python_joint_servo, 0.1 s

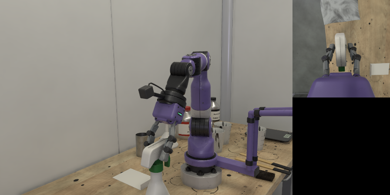R joints -24 1 97 20 53 5, 364 94 1147, 50 0 -87, -1 -100 0, 41. Camera 785 449 1372, -73 -66 -17, -67 75 -3
arm.servo_j([-0.412, 0.017, 1.695, 0.342, 0.918, 0.092])
arm.gripper.move(0.041)

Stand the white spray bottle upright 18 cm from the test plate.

arm.gripper.move(0.001)
